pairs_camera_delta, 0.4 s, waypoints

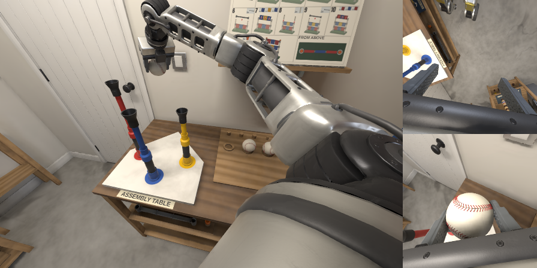R -181 -274 551, -30 24 92, 88 -31 36, 72. L -302 26 -7, 0 77 64, -73 44 -52, 110. Base. Head -43 40. Camera 586, 0 -77 -64

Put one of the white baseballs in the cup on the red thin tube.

R: position x=-106 y=+17 z=-69 rotation rx=+0.0 ry=-11.3 rz=-9.0 grip=-10 | L: position x=+0 y=+0 z=+0 | base forward=+0 left=+0 turn_left=+0.0 | head pan=+0.1 tilt=+0.0
